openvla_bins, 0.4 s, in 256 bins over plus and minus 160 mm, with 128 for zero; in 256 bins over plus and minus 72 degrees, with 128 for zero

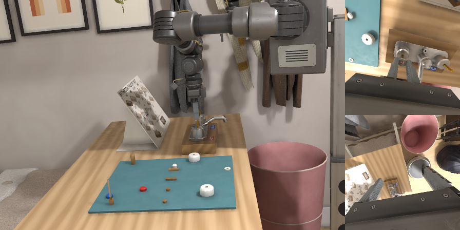R 306 -378 1887, 11 96 26, 98 -6 -16, 110. L 101 2 1581, 10 96 26, 14 -27 95, 21. Base. Camera 575, -10 -96 -26

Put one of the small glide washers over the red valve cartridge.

128 128 128 128 128 128 255 129 136 130 128 128 128 30 128 128 128
